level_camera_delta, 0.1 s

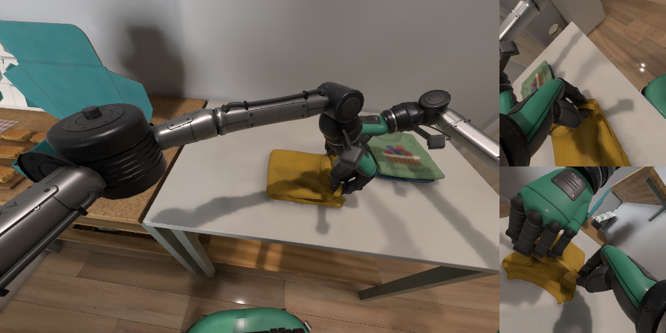R 242 356 372, -35 93 4, -93 -36 13, 0, tips 13 37 125, 17 50 125, 4 50 125, -12 47 122, -27 49 109. L 217 357 250, -14 99 1, -98 -14 15, 1, tips 15 -41 122, 20 -58 125, 4 -57 125, -12 -53 121, -28 -56 109. Base. Camera 421, 1 75 66, 100 -1 0

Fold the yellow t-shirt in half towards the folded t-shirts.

R504505499500500501500t505526489i503487495m501495497r500500500l499500500 L503505498501500501499t502485494i500510497m500504498r500500500l500499500 B500500500
